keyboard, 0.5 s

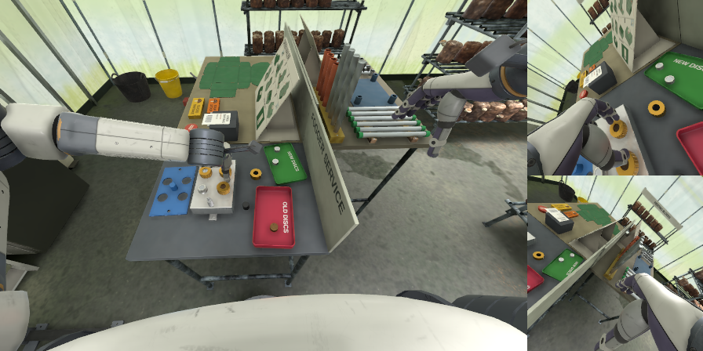R 307 245 306, 0 100 0, -10 0 99, 96, tips 15 -12 123, 21 106 124, 4 106 125, -13 107 122, -28 104 102. L -117 465 384, 0 100 0, 14 0 -99, 53, tips 15 -12 124, 24 -81 126, 6 -81 125, -10 -40 64, -22 -39 59. Base. Head -6 52. Camera 557, 0 79 61, 100 0 0

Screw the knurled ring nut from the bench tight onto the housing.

L> d77 f44 w43 q27 ring 0 0 1 little 0 0 1
